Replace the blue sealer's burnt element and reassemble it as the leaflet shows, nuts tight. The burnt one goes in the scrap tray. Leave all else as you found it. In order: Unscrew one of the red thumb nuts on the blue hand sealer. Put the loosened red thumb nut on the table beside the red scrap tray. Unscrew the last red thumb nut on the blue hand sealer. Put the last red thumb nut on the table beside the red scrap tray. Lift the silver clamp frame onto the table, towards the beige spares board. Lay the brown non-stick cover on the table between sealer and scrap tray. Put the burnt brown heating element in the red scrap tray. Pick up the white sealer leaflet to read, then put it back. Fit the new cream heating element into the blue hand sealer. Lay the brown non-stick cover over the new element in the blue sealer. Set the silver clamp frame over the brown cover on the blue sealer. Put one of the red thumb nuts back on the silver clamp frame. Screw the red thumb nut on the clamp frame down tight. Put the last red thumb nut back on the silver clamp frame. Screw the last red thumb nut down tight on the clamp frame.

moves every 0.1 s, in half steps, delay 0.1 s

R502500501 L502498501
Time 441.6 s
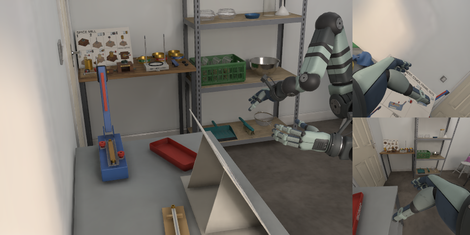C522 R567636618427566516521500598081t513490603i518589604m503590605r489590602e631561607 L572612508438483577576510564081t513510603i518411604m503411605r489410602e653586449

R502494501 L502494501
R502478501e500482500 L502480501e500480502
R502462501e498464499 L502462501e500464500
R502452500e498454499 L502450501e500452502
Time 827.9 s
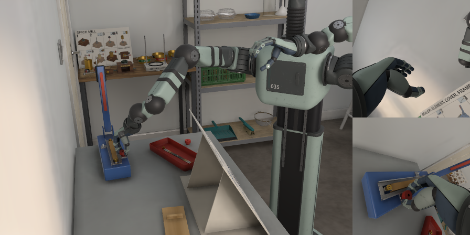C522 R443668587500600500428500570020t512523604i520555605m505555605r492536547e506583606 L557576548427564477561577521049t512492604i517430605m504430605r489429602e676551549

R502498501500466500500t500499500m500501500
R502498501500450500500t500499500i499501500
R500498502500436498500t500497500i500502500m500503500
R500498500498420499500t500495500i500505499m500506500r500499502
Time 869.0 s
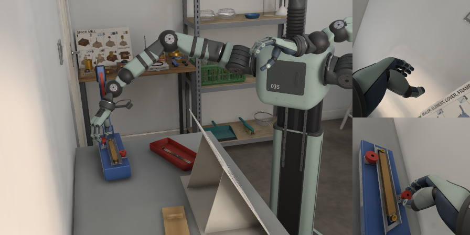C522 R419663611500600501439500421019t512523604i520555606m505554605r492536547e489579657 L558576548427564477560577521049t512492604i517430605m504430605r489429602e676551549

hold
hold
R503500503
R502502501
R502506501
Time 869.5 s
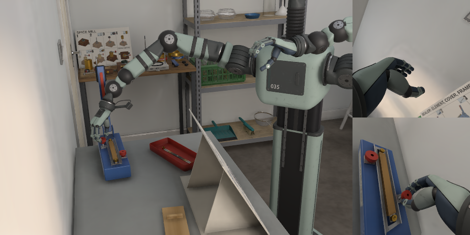C522 R419663611500600501439500421019t512523604i520555606m505554605r492536547e489580658 L557576548427564477561577521049t512492604i517430605m504430605r489429602e676551549

R502506501
R502506501
hold
hold
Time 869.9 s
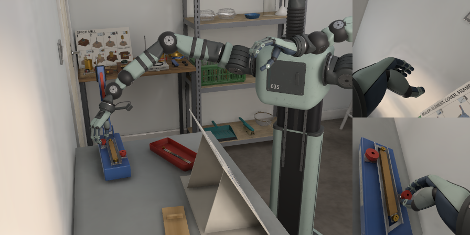C522 R419665611500600501439500421019t512523604i520555606m505554605r492536547e489581657 L557576548427564477561577521049t512492604i517430605m504430605r489429602e676551549

hold
R502500501
R502502501
R504502501i499492497m500496499
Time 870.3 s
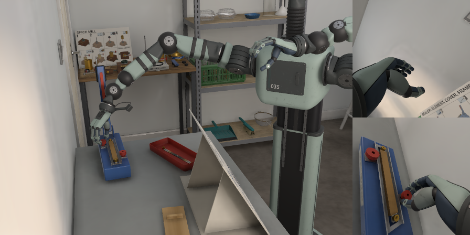C522 R419665611500600501439500421019t512523604i520555606m505554605r492536547e489581657 L557576548427564477561577521049t512492604i517430605m504430605r489429602e676551549

R502500501
hold
hold
R504500501500506500500t501513496m500495498
R504500501500514500500t501515496i498491498m500494498
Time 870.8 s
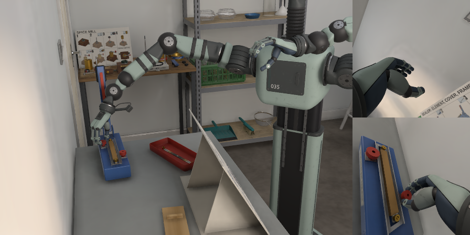C522 R419666611500600500439500421019t512523604i520555605m505554605r492536547e488581657 L557576548427564477561577521049t512492604i517430605m504430605r489429602e676551549

R504500501500532500500t502516496
R504500501500550500500
R504500499500568500500e506482482
R502500500500582500500
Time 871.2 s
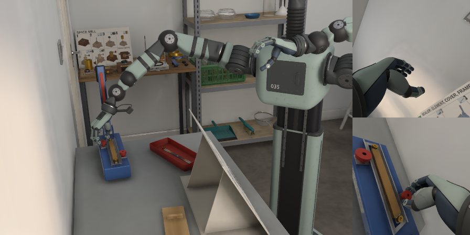C522 R419666611500600500423500436019t511523604i520555605m505554605r492536547e489578656 L557576548427564477561577521049t512492604i517430605m504430605r489429602e676551549

R502500501500592500500
R502500500502596500500
R502500500502596501500
R500498502502594501500
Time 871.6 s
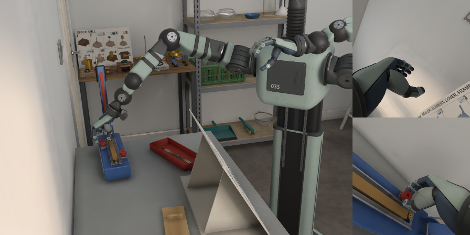C522 R419666611500600500400500495019t511523605i520554605m505554605r492536547e490577646 L558576548427564477561577521049t512492604i517430605m504430605r489429602e676551549

R500498502500582502500
R500500502500564502500
R500498502500538502500
Rt505517495
